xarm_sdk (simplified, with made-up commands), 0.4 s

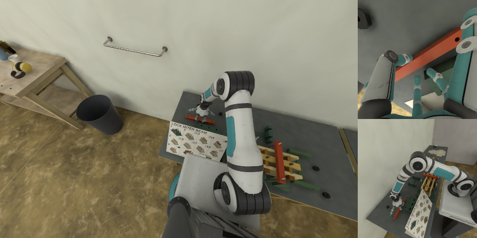R 580 182 52, 0 0 -100, -100 -5 0, 46, tips 0 -32 147, 112 -36 129, 18 25 147, -18 25 147, -113 -37 129. Base. Camera 8 208 949, 48 14 -86, 29 -96 0
arm.set_servo_cartesian([579.5, 181.9, 51.9, 179.7, -0.1, -87.2])
arm.set_gripper_position(250)
arm.move_thumb(0.0, -31.5, 146.8)
arm.move_index(112.4, -36.3, 129.2)
arm.move_middle(18.4, 25.1, 146.5)
arm.move_ring(-18.2, 25.1, 146.6)
arm.move_little(-112.9, -36.9, 129.1)
base.move(0.0, 0.0, 0.0)

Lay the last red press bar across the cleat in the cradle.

arm.set_servo_cartesian([579.2, 182.7, 48.5, 180.1, 0.1, -87.1])
arm.set_gripper_position(252)
arm.move_thumb(0.0, -31.6, 146.3)
arm.move_index(113.2, -36.8, 128.9)
arm.move_middle(18.8, 25.6, 146.7)
arm.move_ring(-18.5, 25.3, 146.7)
arm.move_little(-113.3, -37.1, 128.7)
